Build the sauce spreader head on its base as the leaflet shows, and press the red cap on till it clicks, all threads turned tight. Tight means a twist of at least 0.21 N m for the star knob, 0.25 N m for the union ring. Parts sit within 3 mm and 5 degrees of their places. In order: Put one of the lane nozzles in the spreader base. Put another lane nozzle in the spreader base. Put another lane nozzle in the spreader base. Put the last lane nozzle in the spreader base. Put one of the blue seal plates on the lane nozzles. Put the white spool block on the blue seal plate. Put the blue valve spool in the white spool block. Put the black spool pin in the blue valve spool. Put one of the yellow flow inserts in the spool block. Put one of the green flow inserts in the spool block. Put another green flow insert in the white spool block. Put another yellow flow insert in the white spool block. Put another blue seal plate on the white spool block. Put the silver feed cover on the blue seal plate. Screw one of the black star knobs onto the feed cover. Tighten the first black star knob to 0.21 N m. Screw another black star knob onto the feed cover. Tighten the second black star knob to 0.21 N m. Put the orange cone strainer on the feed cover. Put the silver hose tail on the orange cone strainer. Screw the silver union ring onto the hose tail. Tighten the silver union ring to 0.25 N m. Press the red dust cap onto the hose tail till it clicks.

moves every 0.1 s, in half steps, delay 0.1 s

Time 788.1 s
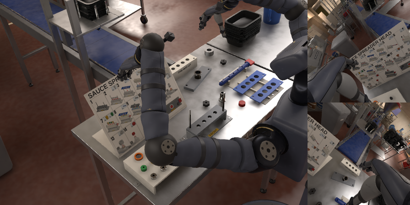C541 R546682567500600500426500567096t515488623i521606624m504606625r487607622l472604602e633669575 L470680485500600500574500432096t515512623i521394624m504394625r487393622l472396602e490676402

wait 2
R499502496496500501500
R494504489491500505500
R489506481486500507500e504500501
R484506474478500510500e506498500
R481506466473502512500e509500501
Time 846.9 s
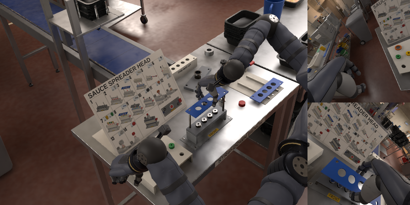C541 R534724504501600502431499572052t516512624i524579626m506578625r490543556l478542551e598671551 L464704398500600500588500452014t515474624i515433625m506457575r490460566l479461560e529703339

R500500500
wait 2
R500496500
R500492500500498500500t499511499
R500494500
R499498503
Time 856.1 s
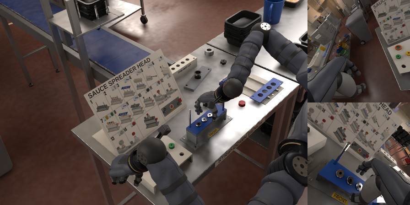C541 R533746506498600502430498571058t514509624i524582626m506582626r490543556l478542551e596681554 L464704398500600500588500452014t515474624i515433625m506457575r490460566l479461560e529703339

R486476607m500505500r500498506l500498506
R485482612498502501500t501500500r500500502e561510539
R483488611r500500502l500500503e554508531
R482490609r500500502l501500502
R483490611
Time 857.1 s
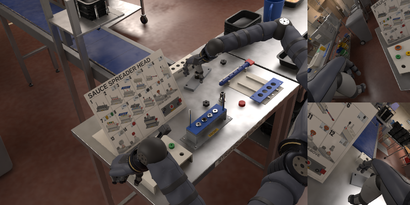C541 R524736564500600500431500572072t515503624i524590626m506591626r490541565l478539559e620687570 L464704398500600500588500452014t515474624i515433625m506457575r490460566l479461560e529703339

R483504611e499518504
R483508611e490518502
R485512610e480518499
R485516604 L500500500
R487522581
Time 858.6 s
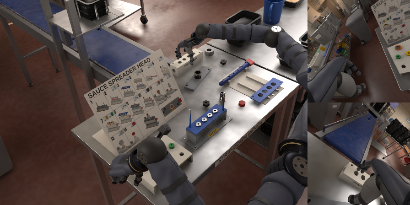C541 R518742607500600500431500573072t515503624i524590626m506591626r490541566l478539560e614696570 L464704398500600500588500452014t515474624i515433625m506457575r490460566l479461560e529703339

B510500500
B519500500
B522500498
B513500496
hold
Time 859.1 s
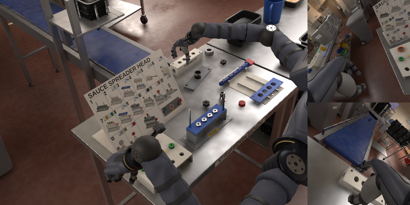C541 R511742610500600500431500572072t515503624i524590626m506591626r490541566l478539560e608696573 L459704400500600500588500453014t515474624i515433625m506457575r490460566l479461560e524703342

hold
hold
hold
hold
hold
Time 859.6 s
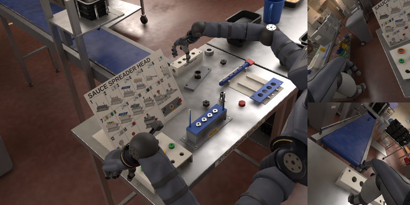C541 R513742611499600500432499573072t515503624i524590626m506591626r490541566l478539560e608696574 L458704402500600500588500452014t515474624i515433625m506457575r490460566l479461560e522703343

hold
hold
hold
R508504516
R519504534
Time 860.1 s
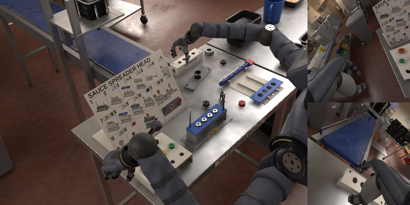C541 R512742611500600500431500573072t515503624i524590626m506591626r490541566l478539560e608696574 L458704402500600500588500452014t515474624i515433625m506457575r490460566l479461560e523703343

R533504550500498500500
R538504558
R532514548
R519522529
R507516514
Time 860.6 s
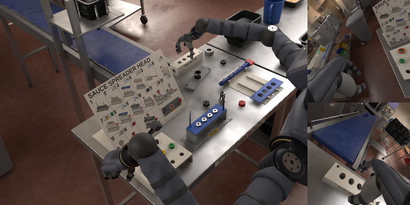C541 R519744623500600500431500572072t515503624i524590626m506591626r490541566l478539560e612699576 L458704402500600500588500452014t515474624i515433625m506457575r490460566l479461560e523703343

hold
hold
hold
R500510500499498498500
R500520500
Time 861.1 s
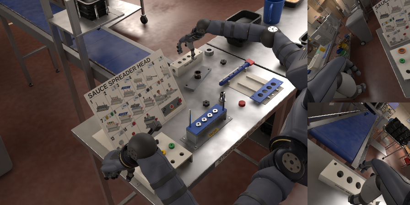C541 R520746624500600500431500572072t515503624i524590626m506591626r490541566l478539560e612700576 L458704402500600500588500452014t515474624i515433625m506457575r490460566l479461560e523703343

R500530500500500500500
R500532500
R502530499e503506501
R502522499
R500510500
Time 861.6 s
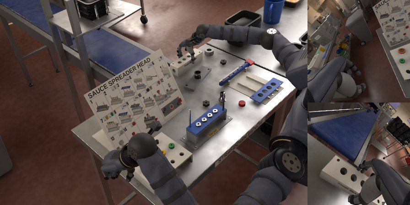C541 R521754624500600500430500572072t515503624i524590626m506591626r490541566l478539560e612703577 L458704402500600500588500452014t515474624i515433625m506457575r490460566l479461560e523703343

hold
R500500500
hold
Rt500504500i500497500m500496500
R500500500t500505500m500495500
Rt500505500i500497500m500495500
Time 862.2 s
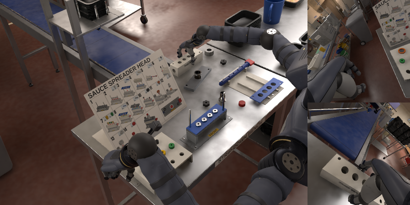C541 R521755624500600500430500572070t515504624i524589626m506590626r490541566l478539560e612703577 L458704402500600500588500452014t515474624i515433625m506457575r490460566l479461560e523703343

Rt500505500i500496500m500495500
Rt500504500m500495500
Rt500504500i500496500m500495500
Rt500504500i500496500m500495500
Rt500504500i500495500m500500499
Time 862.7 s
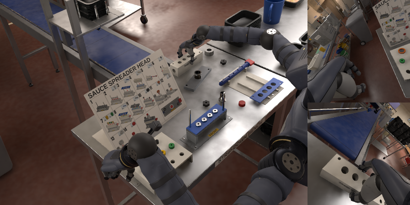C541 R520755624500600500430500572055t515512624i524583626m506582626r490541566l478539560e612703577 L458704402500600500588500452014t515474624i515433625m506457575r490460566l479461560e523703343

Rt500504500
Rt500508500m500495499
Rt501524496i499489498m500486497r500500498l501500498
Rt503538489i498481496m500479494r500500497
R500496500t504541487i498479496m500478494l501500497
R500476500t504542486i498478496m499476494r500500497
R500450500r500500497l501500498
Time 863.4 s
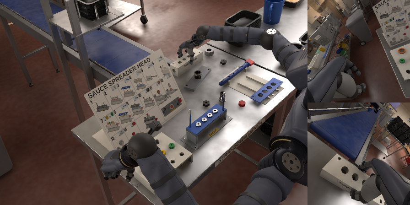C541 R521755624501600500430501572050t516516625i524580625m506580625r490540563l479539557e612703577 L458704402500600500588500452014t515474624i515433625m506457575r490460566l479461560e523703343

R501416496m499477493l500500498
R502392489i498477496r500500497l500500498
R504388469e511452494
R507402449r500501497l500501498e518450496
R508420429e525456497
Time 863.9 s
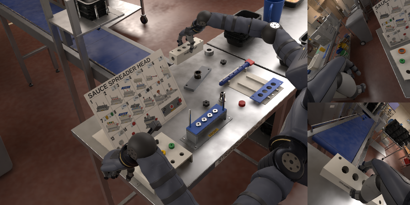C541 R521733620500600500430500572049t516516625i523580626m505580626r490540559l479539554e613695576 L458704402500600500588500452014t515474624i515433625m506457575r490460566l479461560e523703343

R510432417e527462499
R511442409t502542485r500501499l500501498e525468499
R512450404e522470496
R510458400e515472495
R512462398r499501499e511474494
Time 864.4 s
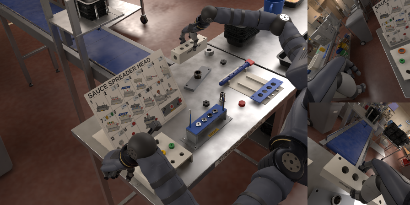C541 R523718597500600500430500572049t516516625i523580626m505580626r490542557l478541551e620685575 L458704402500600500588500452014t515474624i515433625m506457575r490460566l479461560e523703343

R512466398e505474492
R514470397e500474489
R513474395e493474488
R510476394e489474487
R510480394e484474485
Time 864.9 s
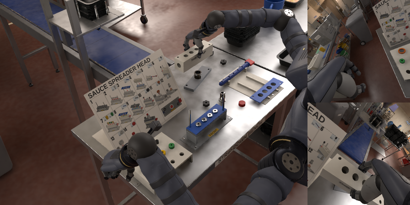C541 R527711570500600500430500572049t515516625i523580626m505580626r490543556l478541551e622679573 L458704402500600500588500452014t515474624i515433625m506457575r490460566l479461560e522703343

R513482395e480472482
R513486395499502498500e475470477
R513486395e470470475
R512490393e466470472
R512492393e465468468
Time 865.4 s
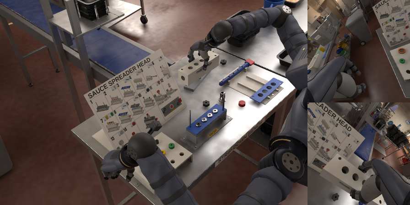C541 R530708542500600500431500572049t515516625i523580626m505580626r490543556l478541551e616671568 L458704402500600500588500452014t515474624i515433625m506457575r490460566l479461560e523703343

R513496395e461470463
R513496395e460470459
R513502395e456472456
R511508402e456474454
R509514426
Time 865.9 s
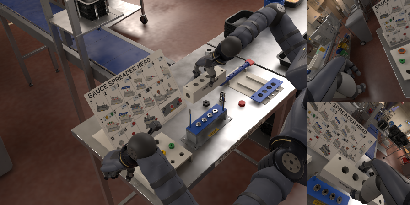C541 R532708516501600500431500572049t515516625i523580626m505580626r490543556l478541551e605664558 L458704402500600500588500452014t515474624i515433625m506457575r490460566l479461560e523703343

R506516453
R504510477
R503504490
hold
hold
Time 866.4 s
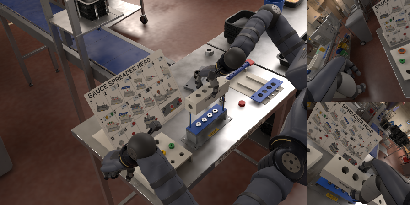C541 R534712504501600500431500572049t515516624i523580626m505580626r490543556l478541551e598661552 L458704402500600500588500452014t515474624i515433625m506457575r490460566l479461560e523703343

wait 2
R500498500
R500502500502498499500
R500504500
R500502500
R500500500
